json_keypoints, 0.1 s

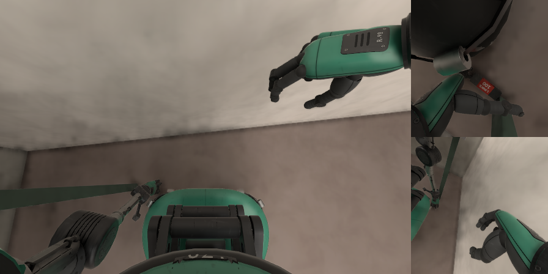R 420 -168 719, 0 1 -100, 34 94 1, 48, tips 15 15 124, 23 78 125, 7 78 125, -10 40 66, -22 39 59. L 227 356 73, 19 73 -65, 4 66 75, 96, tips 80 9 104, 27 -143 97, 5 -136 116, -17 -145 98, -36 -121 88. Base. Head 0 46. Camera 270 0 981, 27 0 -96, 0 -100 0
{"right": {"points": [419.8, -168.7, 839.4, 408.2, -200.0, 719.2, 431.6, -136.0, 719.6], "thumb": [14.6, 14.9, 124.0], "index": [23.4, 78.0, 124.9], "middle": [6.7, 78.3, 125.2], "ring": [-9.8, 40.2, 65.7], "little": [-21.7, 39.3, 59.4]}, "left": {"points": [204.8, 267.7, 151.5, 229.6, 393.9, 116.5, 225.1, 317.3, 29.5], "thumb": [80.3, 9.4, 104.5], "index": [26.8, -143.3, 96.5], "middle": [5.2, -135.7, 116.1], "ring": [-17.5, -144.9, 97.5], "little": [-36.4, -121.1, 88.2]}, "base": [0.0, 0.0, 0.000], "head": [0.000, 0.800]}

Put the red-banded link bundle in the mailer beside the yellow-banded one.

{"right": {"points": [419.8, -168.9, 839.4, 408.1, -200.4, 719.2, 431.7, -135.9, 719.6], "thumb": [14.7, 14.9, 124.0], "middle": [6.6, 77.8, 125.1], "ring": [-9.8, 39.4, 65.8], "little": [-21.4, 39.3, 58.8]}, "left": {"points": [204.1, 273.4, 151.7, 228.8, 400.0, 118.3, 223.8, 324.7, 30.3], "thumb": [80.3, 9.5, 104.4], "index": [26.8, -143.2, 97.1], "middle": [6.5, -123.0, 122.9], "ring": [-17.5, -144.4, 97.5], "little": [-37.2, -122.1, 86.3]}, "base": [0.0, -0.1, 0.000]}
